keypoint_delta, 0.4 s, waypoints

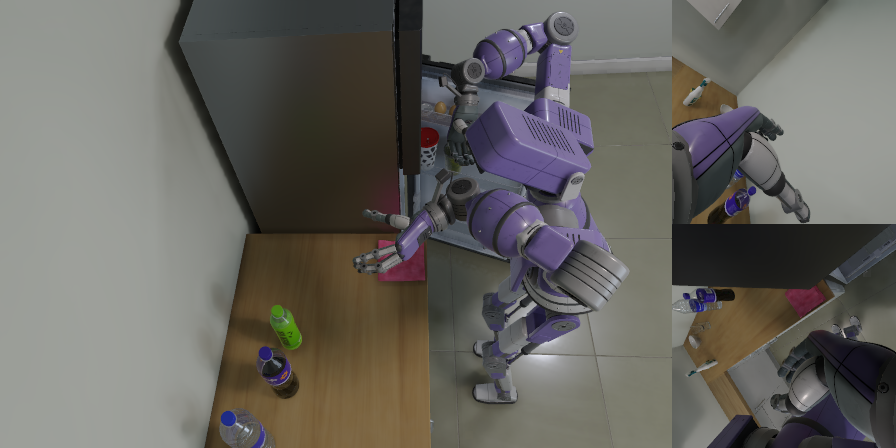R 205 1102 928, 14 5 -99, -35 94 0, 27, tips 15 26 124, 21 68 126, 4 68 126, -12 68 122. L -56 930 589, -97 14 18, 18 0 98, 96, tips 15 12 123, 21 -106 124, 4 -106 125, -13 -107 122. Camera 2410, -10 83 56, 99 12 0

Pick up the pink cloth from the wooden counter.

R532541502383419528441425495t500500500i500501500m500501500 L500500500
